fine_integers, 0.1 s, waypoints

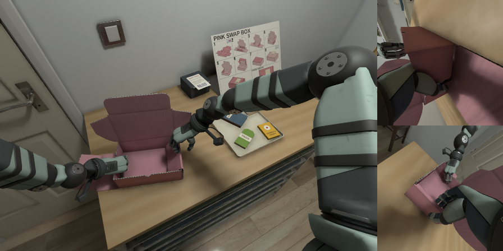R 489 -93 88, 1 1 -100, 11 99 1, 27, tips 13 19 105, 17 59 105, 4 57 104, -11 60 102. L 528 139 20, 67 2 -74, 8 99 11, 0, tips 8 -28 105, 18 -37 104, 3 -39 104, -10 -39 101. Base. Head -14 49. Camera 126 -20 636, 64 -16 -75, -25 -97 0
48872,-9290,8850,1784,31266,135,2664,1286,1885,10497,1735,5930,10538,350,5688,10366,-1051,6027,10243,52841,13872,2042,1515,23975,897,0,752,-2783,10476,1770,-3749,10384,350,-3888,10435,-998,-3891,10144,0,0,0,-2500,8502

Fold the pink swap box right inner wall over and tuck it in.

48890,-9275,7865,1850,31180,14,2855,1254,1849,10505,1814,5949,10540,268,6223,10585,-1053,6019,10246,52720,14141,760,1571,23924,945,0,1491,-4931,9681,1677,-3210,10137,383,-3722,10328,-1021,-3879,10220,28,57,-1,-2326,8493
